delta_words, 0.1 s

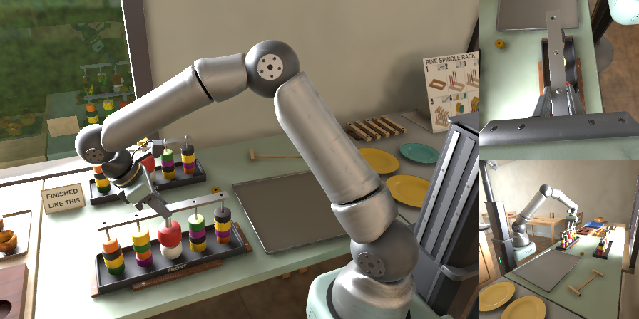R -170 557 667, 46 87 18, 37 0 -93, 26. Base. Camera 718, 0 53 85, 100 -1 0

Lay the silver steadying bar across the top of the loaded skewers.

R down 4 tipaway 0 close 11 B500500500
